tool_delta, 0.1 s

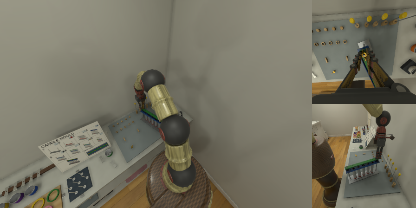R -141 839 674, 0 100 0, 82 0 57, 15. Base. Camera 1057, 0 76 65, 100 0 0

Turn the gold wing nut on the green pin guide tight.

R500500500500500504494 B500500500
